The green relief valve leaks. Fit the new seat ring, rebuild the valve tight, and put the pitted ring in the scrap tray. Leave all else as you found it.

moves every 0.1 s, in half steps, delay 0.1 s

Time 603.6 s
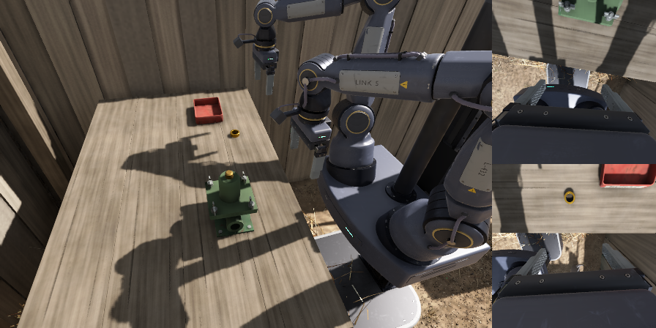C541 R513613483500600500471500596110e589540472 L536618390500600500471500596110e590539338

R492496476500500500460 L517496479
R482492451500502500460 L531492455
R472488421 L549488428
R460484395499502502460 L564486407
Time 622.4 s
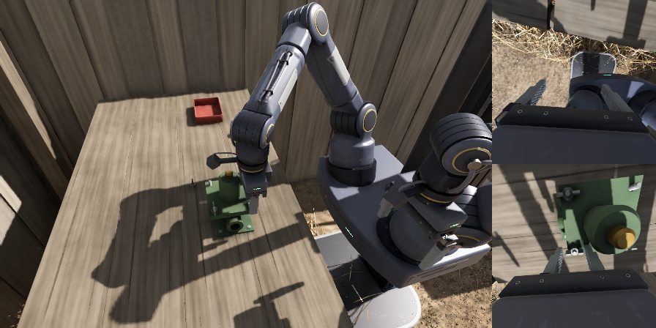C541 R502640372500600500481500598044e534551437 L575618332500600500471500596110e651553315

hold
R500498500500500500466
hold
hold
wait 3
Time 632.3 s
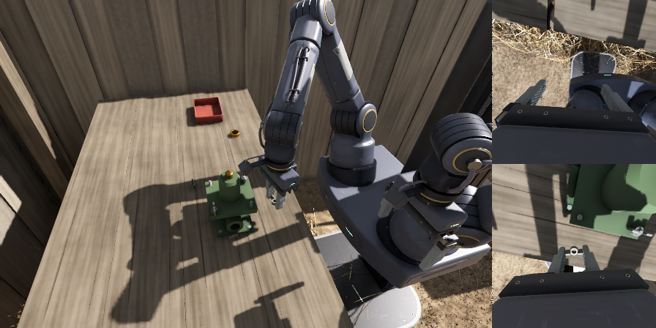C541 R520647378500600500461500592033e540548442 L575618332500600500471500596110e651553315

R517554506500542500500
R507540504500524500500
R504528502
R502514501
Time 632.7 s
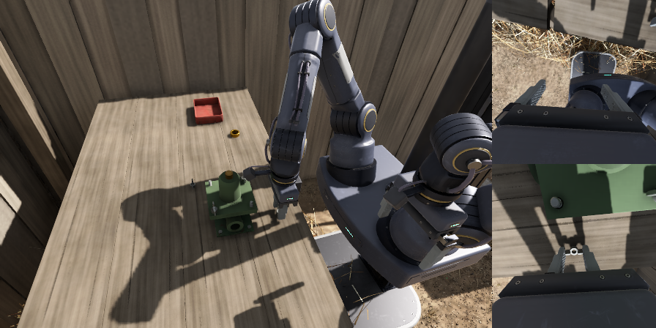C541 R522656378500600500480500598033e539548438 L575618332500600500471500596110e651553315

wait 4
R499500502
hold
hold
hold
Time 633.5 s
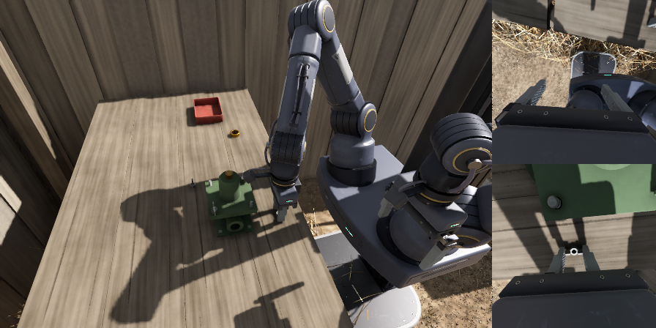C541 R522657378500600500480500598033e538549437 L575618332500600500471500596110e651553315

R500500500500500500511
hold
hold
hold
hold
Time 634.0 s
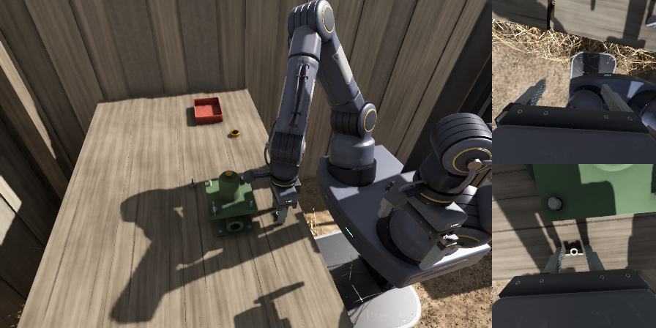C541 R522657378500600500480500598044e538549437 L575618332500600500471500596110e651553315

hold
R501488503
R501470503
R492444498
R472420493
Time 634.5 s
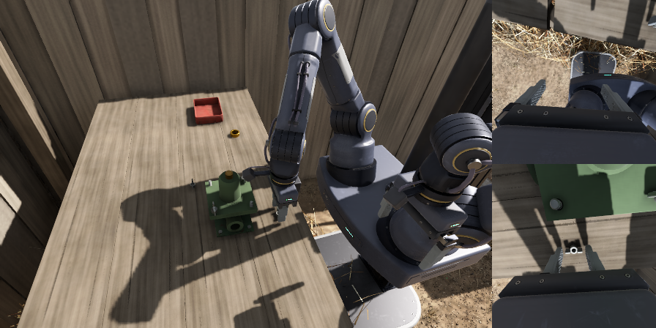C541 R522655378500600500480500598044e539548438 L575618332500600500471500596110e651553315

R450404488
R432396484
R422398481
R414402480
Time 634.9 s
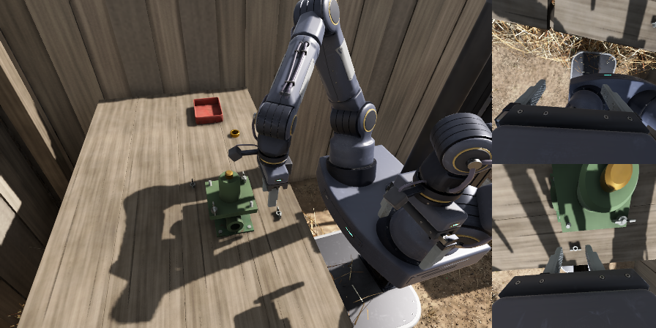C541 R512635376500600500480500598044e541547442 L575618332500600500471500596110e651553315

R406418478
R394440474
R402486476e445546453
R422546481
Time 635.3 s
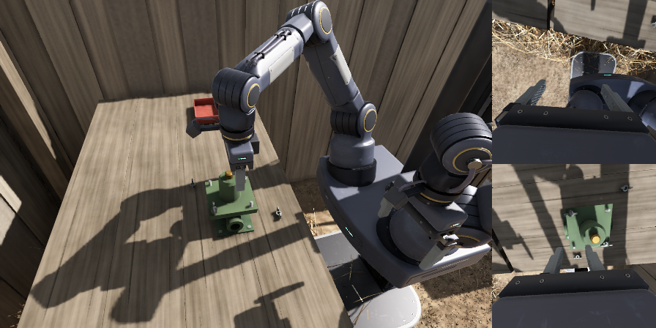C541 R491617370500600500480500598044e535551435 L575618332500600500471500596110e651553315

R447584489
R475588496
R494574499
R500560500
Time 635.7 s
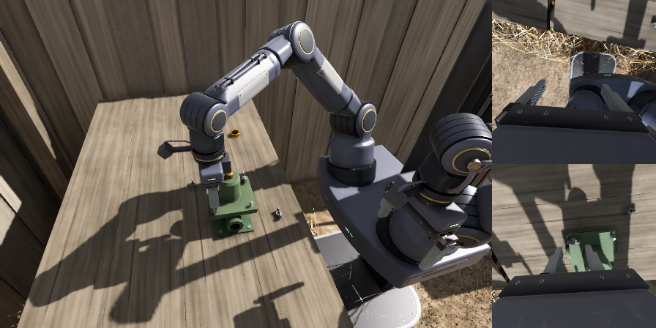C541 R479631368500600500480500598044e526560429 L575618332500600500471500596110e651553315

R502540501499500502460
R501518503499500502460
R501502503500500500460
hold
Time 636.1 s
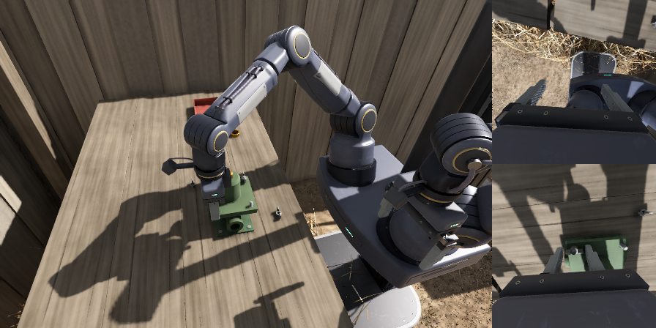C541 R479640367500600500480500598044e524562428 L575618332500600500471500596110e651553315

R502498501498500499465
hold
hold
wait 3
R502498501500456500500
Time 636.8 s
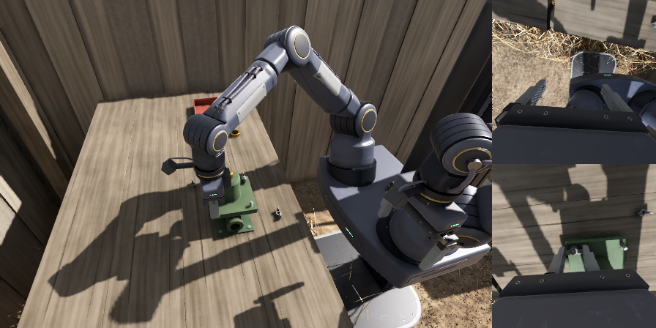C541 R479640367500600500480500598033e524562428 L575618332500600500471500596110e651553315

R502498501500412500500
R502498501500394500500
R502498501500402500511
R501498503500436500500
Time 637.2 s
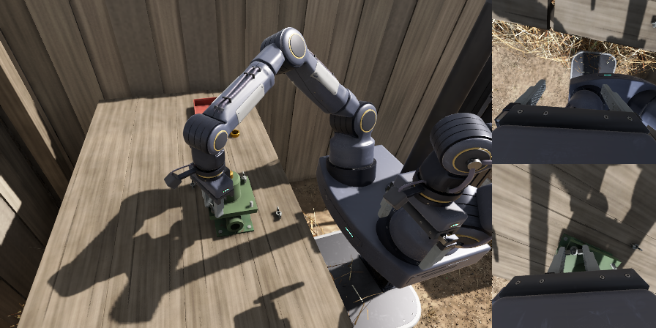C541 R479640367500600500427500568033e522563430 L575618332500600500471500596110e651553315

hold
R502500501
R501500498
R494498490
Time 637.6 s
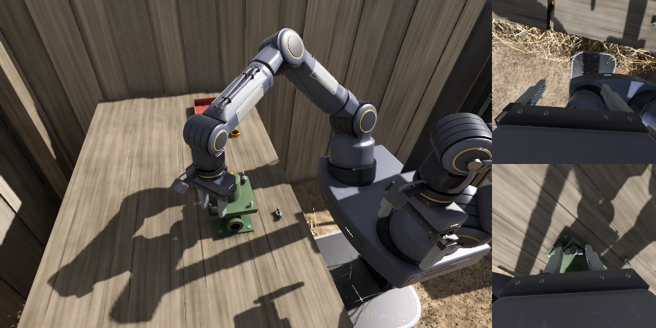C541 R479640367500600500416500554044e521564431 L575618332500600500471500596110e651553315

R487498482
R482500491
R487500509
R505498530e501492530
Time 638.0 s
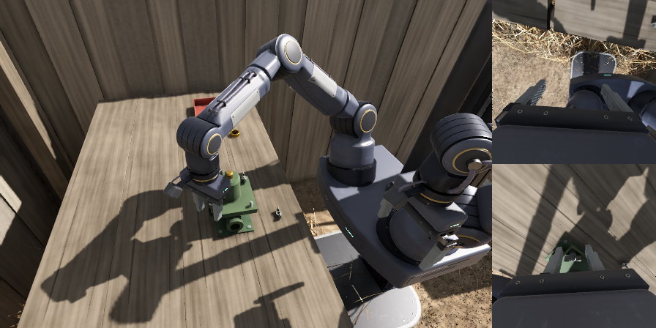C541 R475640365500600500416500554044e519567428 L575618332500600500471500596110e651553315

R522498546
R514498554
R495496547
R471498530
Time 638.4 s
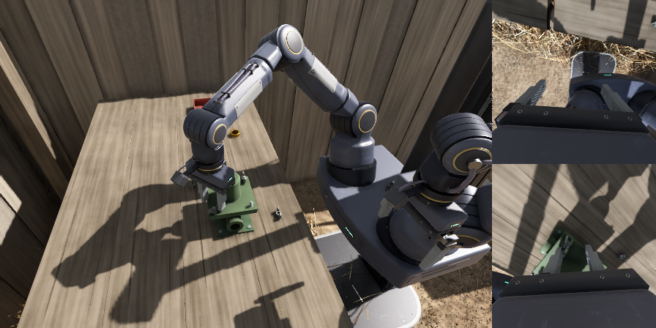C541 R477640374500600500416500554044e521564436 L575618332500600500471500596110e651553315

R458500508
R458500481
R469498460
R488498452
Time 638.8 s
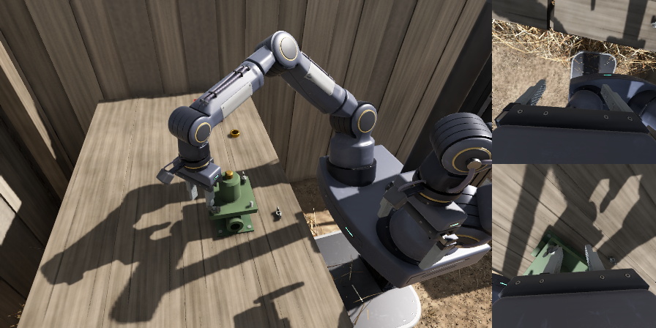C541 R469640373501600500416500554044e518567434 L575618332500600500471500596110e651553315

R512498457
R533496474
R546496494
R547498519
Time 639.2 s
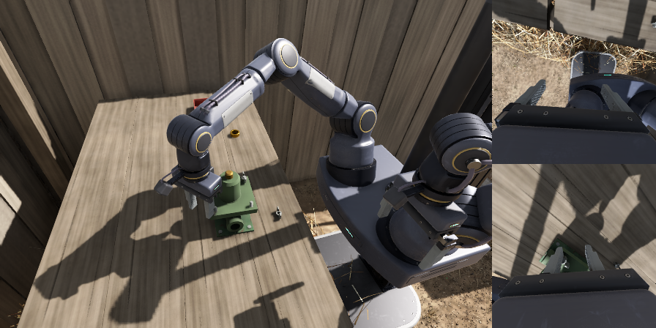C541 R472640366500600500416500554043e518569428 L575618332500600500471500596110e651553315

R538498541
R516498553
R492498547
R471498528
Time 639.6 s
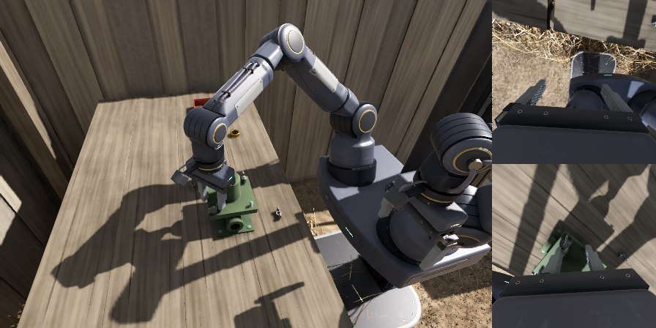C541 R477640374500600500416500554044e521563436 L575618332500600500471500596110e651553315

R458498508
R457498483
R468498462
R488498452
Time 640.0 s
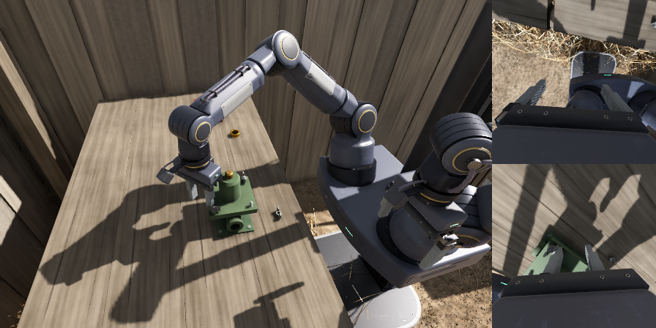C541 R469639373501600500416500554044e519566434 L575618332500600500471500596110e651553315

R511498456
R532498476e505496494
R545498495e512482517
R546498520
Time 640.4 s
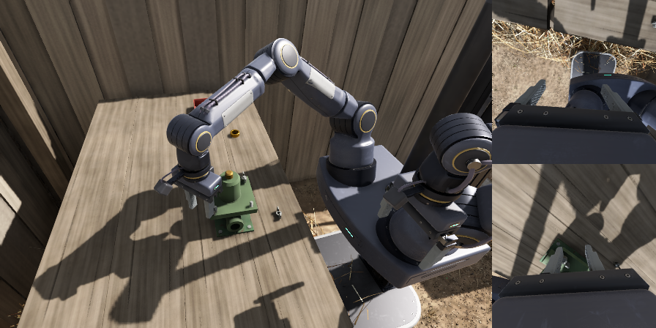C541 R472639366500600500416500554043e518569428 L575618332500600500471500596110e651553315

R538498541
R517498551
R492498547
R470498530
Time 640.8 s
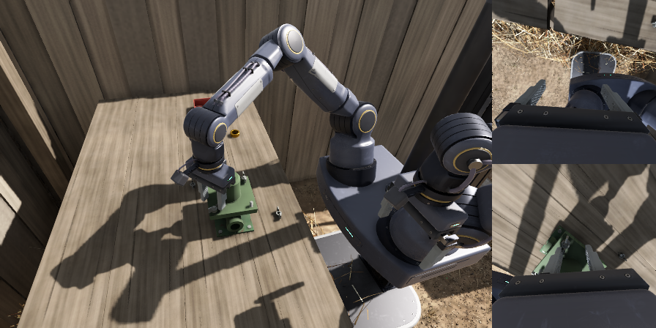C541 R477639374500600500416500554044e521563436 L575618332500600500471500596110e651553315

R458500508
R458500481
R468498462
R488496452
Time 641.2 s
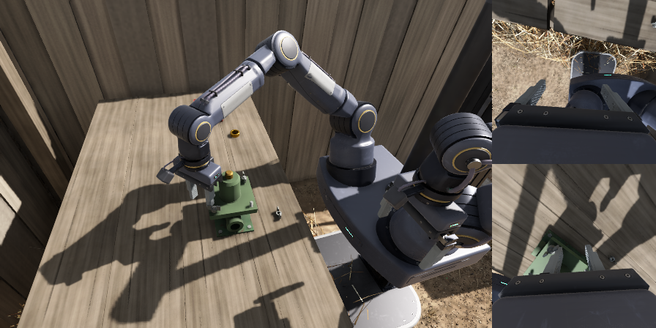C541 R469639373501600500416500554044e518567434 L575618332500600500471500596110e651553315

R511498456
R533498474
R545498495
R546498520
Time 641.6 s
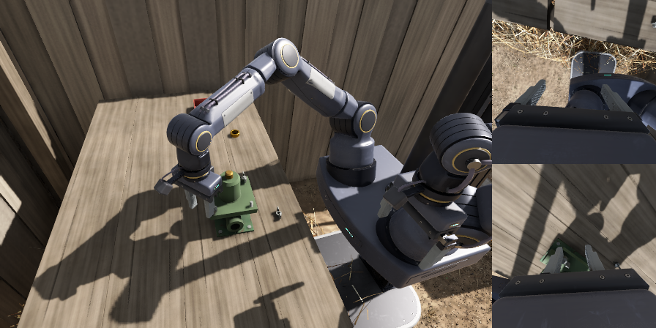C541 R472639366500600500416500554043e518569428 L575618332500600500471500596110e651553315

R537498538
R522498531
hold
hold
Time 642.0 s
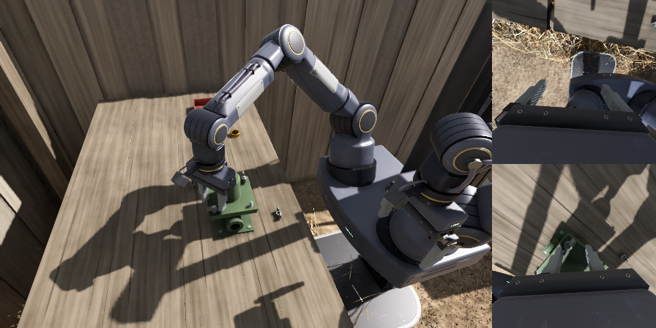C541 R478639371500600500416500554044e521563434 L575618332500600500471500596110e651553315

hold
R494498521
R485498539
R469498531
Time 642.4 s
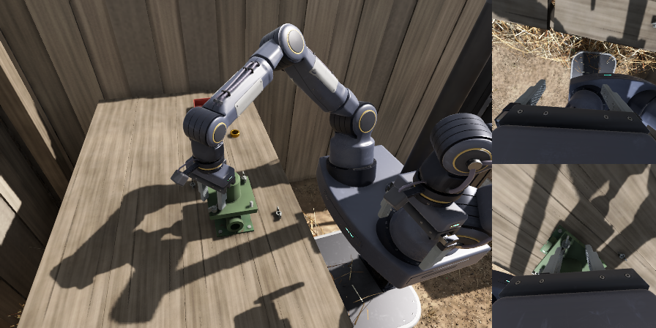C541 R477639374500600500416500554044e522563435 L575618332500600500471500596110e651553315

R458498508
R458498481
R468498462
R487498454
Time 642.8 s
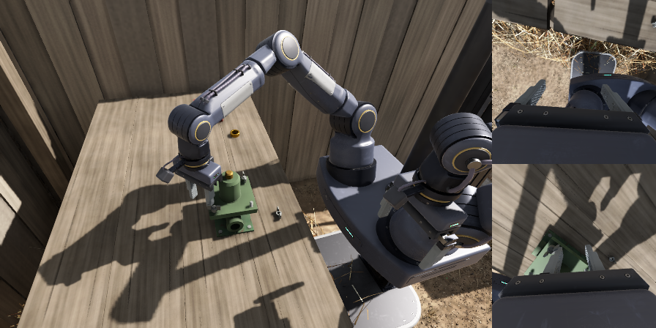C541 R469639373501600500416501554044e519566434 L575618332500600500471500596110e651553315

R512500457e495514473
R532498476
R545498491
R541498494
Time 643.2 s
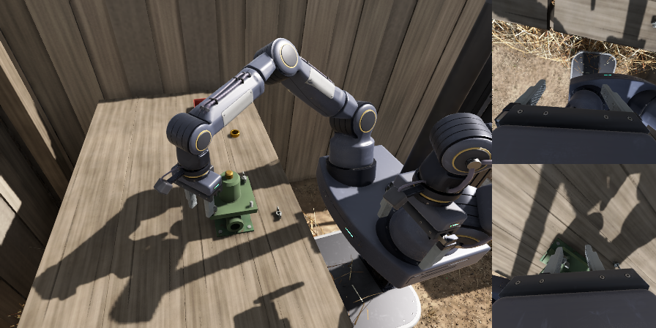C541 R472639366500600500416500554044e518569428 L575618332500600500471500596110e651553315

R530498495
R521498504
R516498517
R509498518
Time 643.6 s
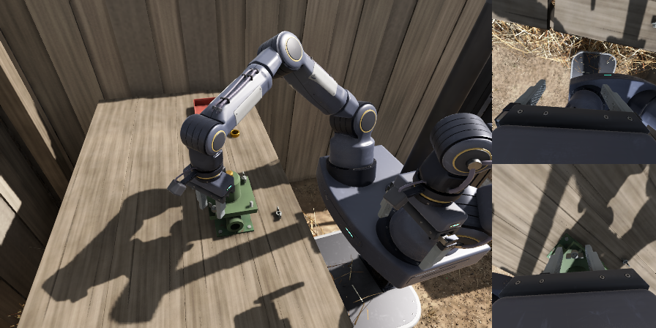C541 R478639366500600500416500554044e520566430 L575618332500600500471500596110e651553315

hold
hold
R502498501500500500474
hold
hold
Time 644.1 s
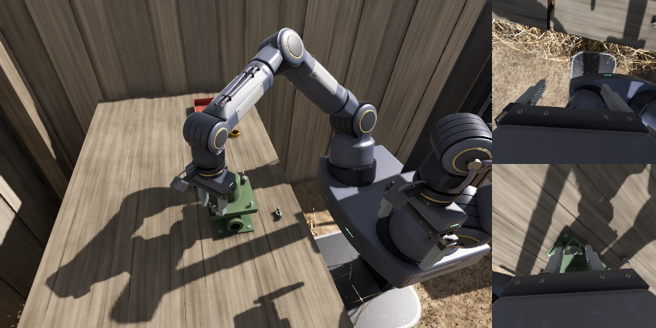C541 R479639367500600500416500554044e521565432 L575618332500600500471500596110e651553315

hold
hold
hold
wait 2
R502486501
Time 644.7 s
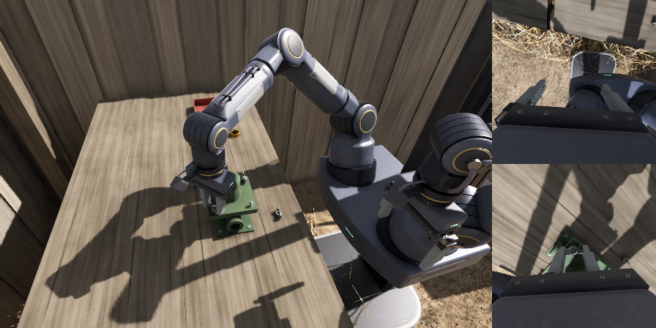C541 R479639367500600500416500554033e521564432 L575618332500600500471500596110e651553315

R504474496500502500500
R524474474500516500500
R549486446500532500500
R566512430500550500500
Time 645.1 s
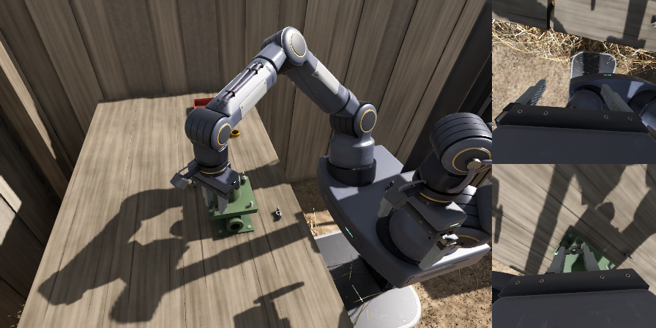C541 R482635363500600500421500561033e522563430 L575618332500600500471500596110e651553315

R571540426500562500500
R560560434500566500500
R544568453499564502500
R528566471497554501500
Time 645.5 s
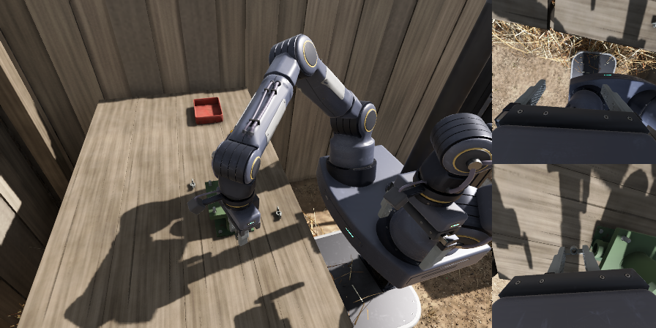C541 R495644348500600501455499590033e526563418 L575618332500600500471500596110e651553315

R515558487498542499500
R504542497498524499500
R503530499
R501514503e491508500
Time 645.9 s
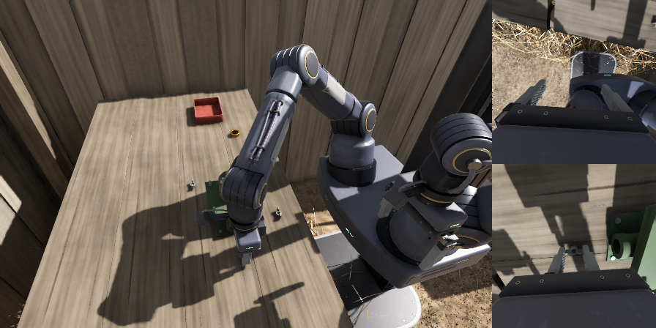C541 R498656345500600500480500598033e527566412 L575618332500600500471500596110e651553315

Re494504504
hold
hold
R501500503500500500511
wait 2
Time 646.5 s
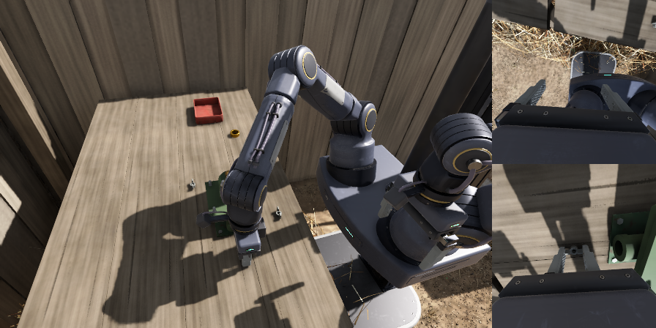C541 R498657345500600500480500598033e526567412 L575618332500600500471500596110e651553315

hold
R502498501
hold
R502488501
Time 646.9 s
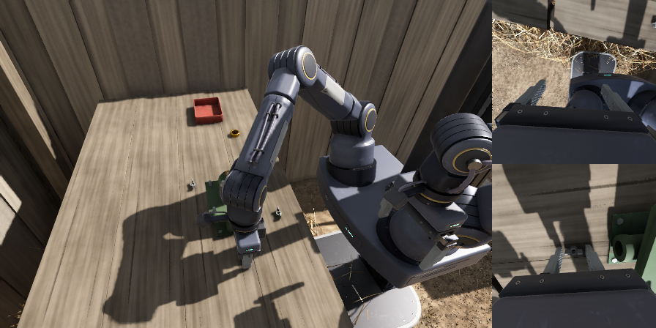C541 R498657345500600500480500598044e526567412 L575618332500600500471500596110e651553315

R501470503
R501442507
R502414514
R501394534
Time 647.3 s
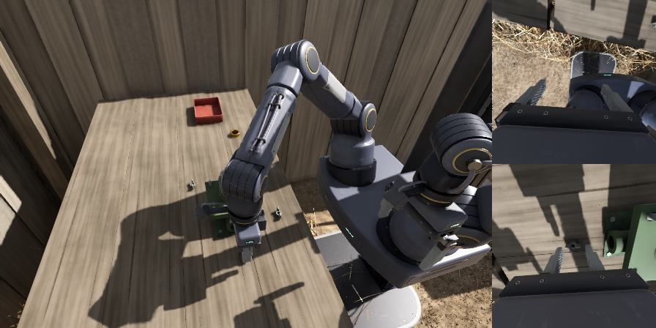C541 R498648346500600500480500598044e527565414 L575618332500600500471500596110e651553315

R500394558
R498402584
R501420601
R500440616
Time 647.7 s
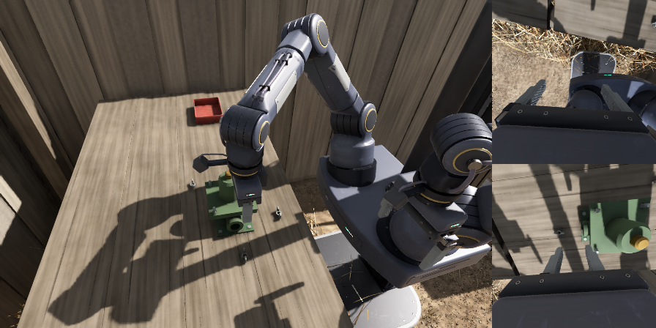C541 R498627360500600499480501598044e533554426 L575618332500600500471500596110e651553315

R500464625
R500496621e532478588
R500530612
R499556587502500501500
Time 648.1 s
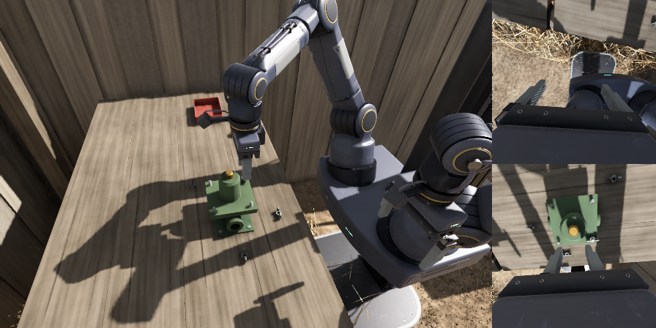C541 R498622386500600499480501598044e541547447 L575618332500600500471500596110e651553315

R499568551
R502568523
R501558507
R502538501500500500460
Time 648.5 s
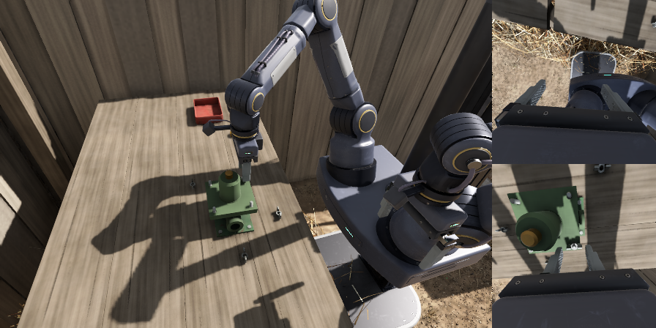C541 R497636396500600500480500598044e542547453 L575618332500600500471500596110e651553315

R502518501500500500460
R502502501500500500460
R502498501
hold
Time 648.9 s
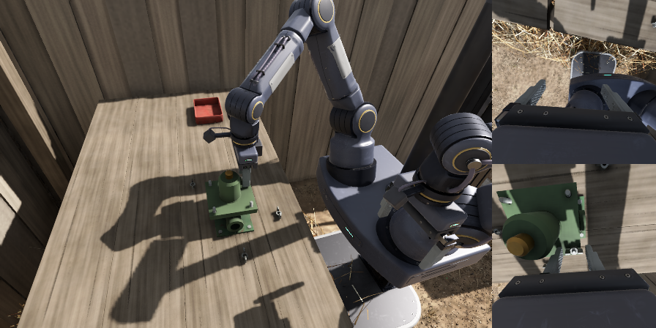C541 R497640396500600500480500598040e540547452 L575618332500600500471500596110e651553315

R502498501500500500466
hold
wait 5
R502498501500456500500
R500498500500412500500
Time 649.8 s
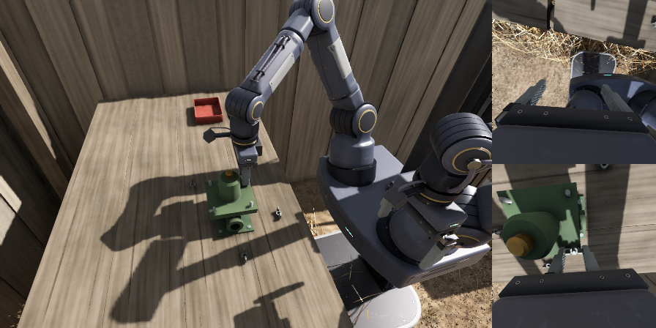C541 R497640396500600500477500597033e540547452 L575618332500600500471500596110e651553315

R500498500500392500500
R500498500500400500511
R500498500500440500500
R500498500500478500500
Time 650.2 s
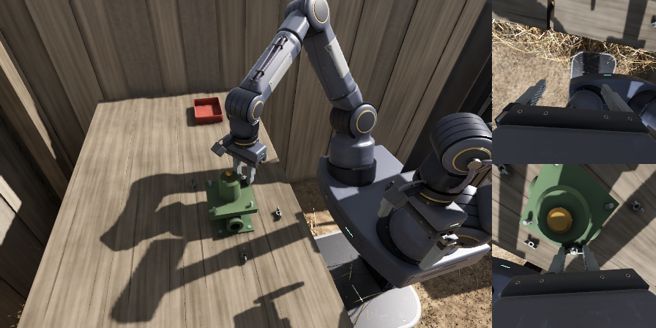C541 R497640396500600500418500557033e538549455 L575618332500600500471500596110e651553315

hold
hold
R502500501
R504500502
